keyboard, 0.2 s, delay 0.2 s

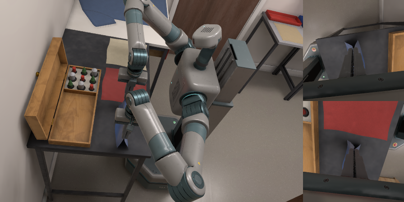R 97 944 791, -3 100 0, 100 3 2, 3. L 103 946 566, -3 100 0, -100 -3 -2, 3. Base. Camera 1054, 18 76 63, 97 -23 0

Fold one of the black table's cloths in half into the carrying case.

R> a2 r17 w1 j1 x1 L> a1 r17 w1 j1
